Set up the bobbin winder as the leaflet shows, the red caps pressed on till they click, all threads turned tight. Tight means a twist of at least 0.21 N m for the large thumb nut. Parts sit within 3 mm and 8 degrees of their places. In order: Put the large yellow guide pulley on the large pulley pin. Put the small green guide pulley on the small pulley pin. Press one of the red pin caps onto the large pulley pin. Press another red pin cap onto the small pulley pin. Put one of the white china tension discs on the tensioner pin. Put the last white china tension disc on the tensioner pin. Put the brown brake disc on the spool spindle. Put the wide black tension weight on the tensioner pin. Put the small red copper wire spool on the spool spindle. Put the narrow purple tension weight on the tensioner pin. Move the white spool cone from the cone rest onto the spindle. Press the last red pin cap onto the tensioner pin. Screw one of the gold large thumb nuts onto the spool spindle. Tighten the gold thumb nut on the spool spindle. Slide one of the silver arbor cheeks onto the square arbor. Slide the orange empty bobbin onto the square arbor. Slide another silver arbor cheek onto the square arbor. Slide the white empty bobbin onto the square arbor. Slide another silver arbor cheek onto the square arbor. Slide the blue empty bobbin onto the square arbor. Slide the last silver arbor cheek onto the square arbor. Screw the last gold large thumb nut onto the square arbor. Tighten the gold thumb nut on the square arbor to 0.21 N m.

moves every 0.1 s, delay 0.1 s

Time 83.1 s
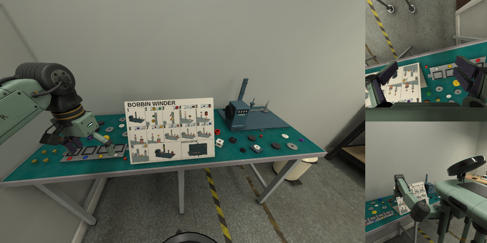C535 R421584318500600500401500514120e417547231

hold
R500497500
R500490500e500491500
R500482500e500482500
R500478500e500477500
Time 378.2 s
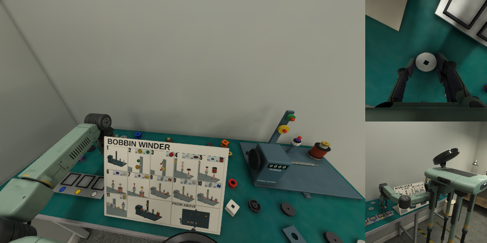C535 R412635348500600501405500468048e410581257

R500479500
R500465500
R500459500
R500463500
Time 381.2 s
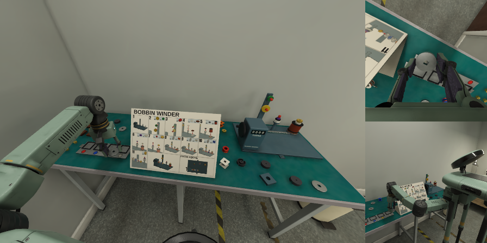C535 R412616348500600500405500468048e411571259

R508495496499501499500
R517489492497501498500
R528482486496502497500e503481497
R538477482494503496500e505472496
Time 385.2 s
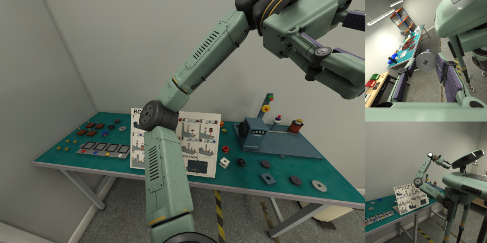C535 R549507285521528406419558499048e478557327

R461479525486511489500e503522506
R461480525487511488500e507519506
R460480524487511488500e506516505
R460482522488511488500
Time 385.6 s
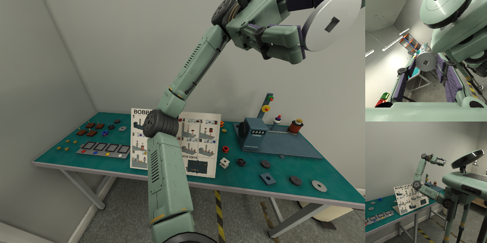C535 R531497296509504400431572497048e479568330

R458484520489512487500
R455488517491513486500e506514503
R451493513494514486500e504512502
R450498508497514485500e504509502
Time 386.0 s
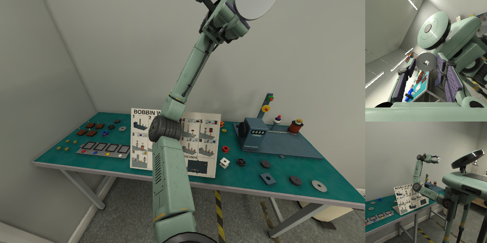C535 R516492304494490401443582496048e481573331

R450503503500513484500
R451508499503513484500
R452513493506513485500
R453517490508512485500e514509503
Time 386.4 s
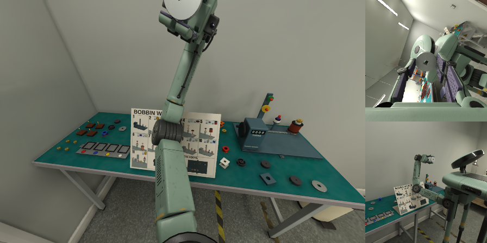C535 R495493306474493404462592503048e482577332

R455519487509511485500e524511504
R456521486510511485500e531508504
R457521486510511485500e531502503
R457521486510511485500e529495502
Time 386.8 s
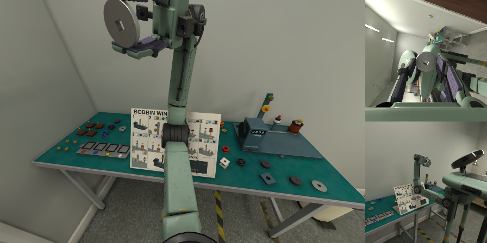C535 R476500301460511409484597519048e490580333

R458520487510510485500e528492500
R459523488511510485500e522490499
R463524490511510486500e519485499
R466525492511510486500e526482497
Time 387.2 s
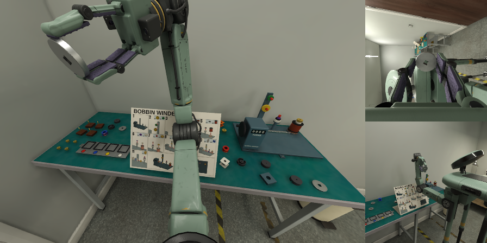C535 R457510296452535420512593534048e502576333

R470527495511510485500e527480496
R474530498512510485500e524480495
R477530500512509486500e526475493
R480533502512509486500e530473490
